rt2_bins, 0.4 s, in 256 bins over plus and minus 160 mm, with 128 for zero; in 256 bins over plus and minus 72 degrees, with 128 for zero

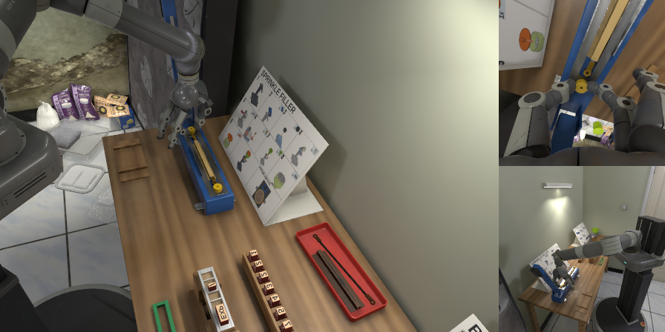R 617 -77 94, 1 0 -100, -94 34 -1, 18, tips 0 -22 174, 30 97 175, 0 18 176, -30 97 175. Base. Camera -217 -700 868, 67 32 -67, 48 -88 6

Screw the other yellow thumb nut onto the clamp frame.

0 128 128 128 128 128 104 252 128 128 128 128 128 128 128 128 128 128 128 128 128 128 128
